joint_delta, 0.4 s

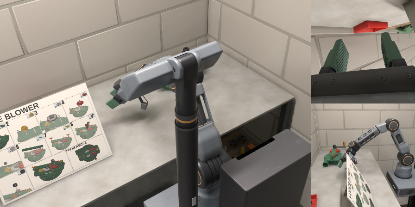R joints 3 21 106 68 41 78, 588 88 116, 49 58 -65, -77 64 0, 60. Torso joints 424. Base. Camera -547 501 1015, 69 -37 -62, -52 -85 -7

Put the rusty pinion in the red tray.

R535458533423521541500 B500500500
